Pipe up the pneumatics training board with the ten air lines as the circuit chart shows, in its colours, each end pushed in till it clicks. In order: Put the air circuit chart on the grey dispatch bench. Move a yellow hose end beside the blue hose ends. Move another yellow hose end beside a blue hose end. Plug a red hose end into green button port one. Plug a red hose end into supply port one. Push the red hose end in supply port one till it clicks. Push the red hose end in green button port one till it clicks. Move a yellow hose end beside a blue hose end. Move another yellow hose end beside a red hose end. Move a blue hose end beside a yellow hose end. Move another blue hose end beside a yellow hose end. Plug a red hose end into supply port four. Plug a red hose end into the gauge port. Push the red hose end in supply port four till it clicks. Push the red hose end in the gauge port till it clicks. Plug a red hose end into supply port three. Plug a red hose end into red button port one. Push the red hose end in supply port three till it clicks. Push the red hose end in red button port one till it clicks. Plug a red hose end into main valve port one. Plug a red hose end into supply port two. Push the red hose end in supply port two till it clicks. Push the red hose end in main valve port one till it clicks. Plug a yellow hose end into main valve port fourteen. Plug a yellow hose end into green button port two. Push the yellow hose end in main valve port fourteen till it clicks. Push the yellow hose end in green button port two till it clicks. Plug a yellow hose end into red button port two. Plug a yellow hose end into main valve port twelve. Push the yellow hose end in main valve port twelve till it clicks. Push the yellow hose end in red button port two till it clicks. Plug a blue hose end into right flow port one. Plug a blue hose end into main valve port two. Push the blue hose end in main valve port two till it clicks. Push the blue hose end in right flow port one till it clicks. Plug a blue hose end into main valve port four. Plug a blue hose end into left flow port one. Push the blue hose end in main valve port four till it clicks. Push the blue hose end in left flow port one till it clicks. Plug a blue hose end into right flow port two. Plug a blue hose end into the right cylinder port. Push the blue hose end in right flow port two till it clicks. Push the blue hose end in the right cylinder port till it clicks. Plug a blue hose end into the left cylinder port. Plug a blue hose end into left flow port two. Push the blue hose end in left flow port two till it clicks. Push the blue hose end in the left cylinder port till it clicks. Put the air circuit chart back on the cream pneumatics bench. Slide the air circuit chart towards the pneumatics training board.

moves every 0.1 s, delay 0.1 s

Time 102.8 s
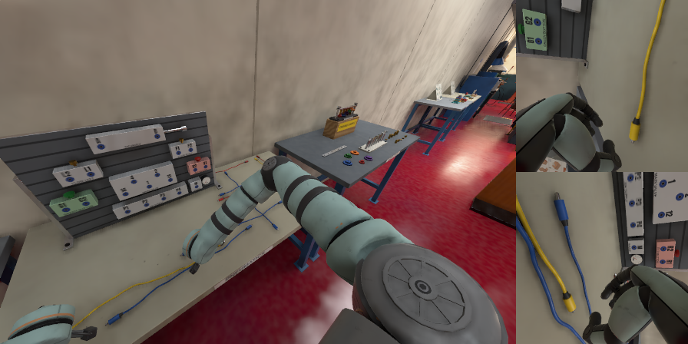C535 R471647351546582535440500580013t514521591i514557592m506537562e518561338 L375647279454582466560500420013t514479590i514443591m505464562e383586209 E462531

hold
R503496503 L506495502
R507492509 L511492505
R513487516 L518487511
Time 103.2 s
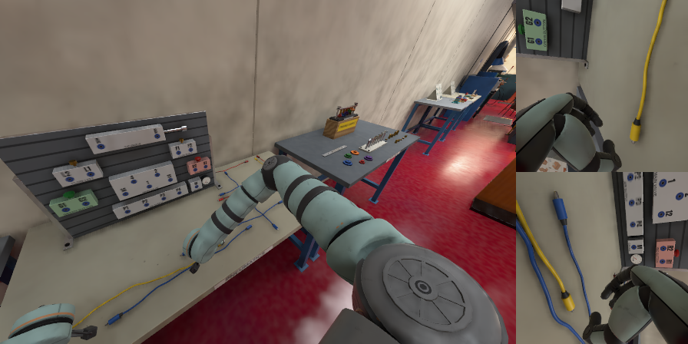C535 R472646353546581535440500580013t514521591i514557592m506537562e520560339 L377646280454582466560500420013t514479590i514442591m505464562e384587211 E462531

R518483522 L525483516e506502520
R521480527500500501500 L531480519e508502525
R522479529 L534478520
R522478530 L534477521500501500500
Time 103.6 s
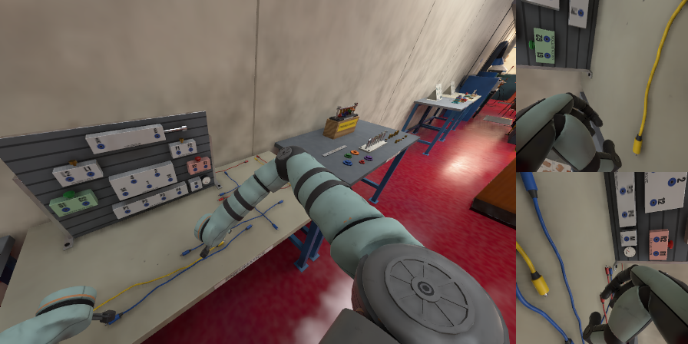C535 R480638363546582535440500580013t514521591i514557592m506537562e531552342 L388638287454582466560500420013t514479590i514442591m505464562e388588220 E462531

R522478528e526483503 L533478520
R520478526e523483501 L531479518
R518481524e520487500 L527482516
R513485518 L520486511
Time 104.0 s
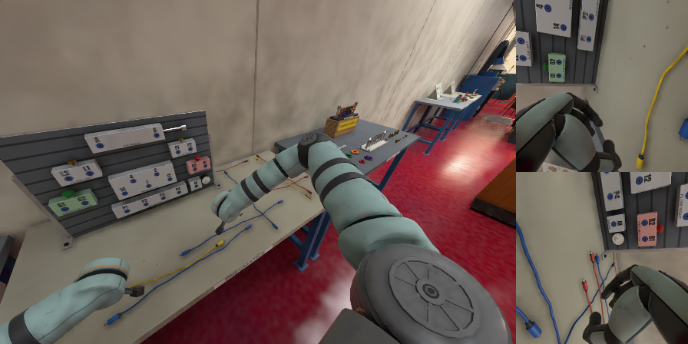C535 R488630375545582535440500580013t514521591i514557592m506537562e542545342 L402629296454582466559500419013t514479590i514442591m505464562e394590231 E462531

R509491510 L513491506
R504494504 L506494503
hold
hold
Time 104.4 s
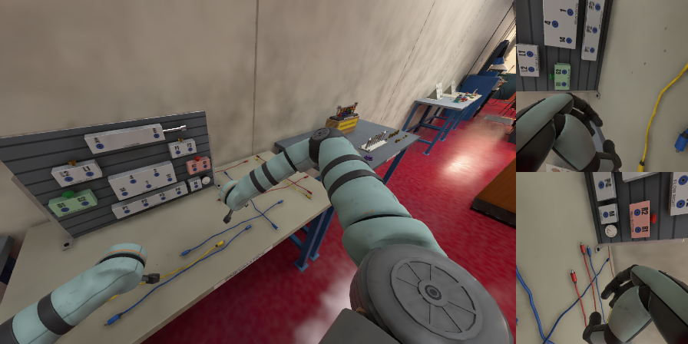C535 R492627380546582535440500580013t514521591i514557592m506537562e545544342 L406626299454582466559500420013t514479590i514442591m505464562e397591234 E462531

hold
hold
hold
L500499498
R499499498 L500499497
